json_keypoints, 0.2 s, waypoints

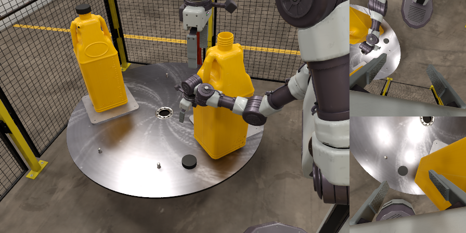R 600 -398 393, 20 -22 -95, -21 -96 18, 104. L 443 -56 933, 0 0 -100, 0 100 0, 104. Camera 256 620 1326, 28 -69 -67, -94 -32 -6
{"right": {"points": [575.2, -371.4, 507.1, 612.9, -338.8, 381.5, 586.3, -457.8, 403.9]}, "left": {"points": [443.1, -56.5, 1053.4, 443.0, 5.8, 933.6, 442.9, -118.2, 933.2]}}

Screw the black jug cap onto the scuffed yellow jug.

{"right": {"points": [588.4, -386.6, 498.7, 613.1, -339.1, 374.7, 583.2, -459.0, 384.8]}, "left": {"points": [442.9, -56.2, 1053.4, 442.8, 6.0, 933.5, 442.7, -118.0, 933.3]}}
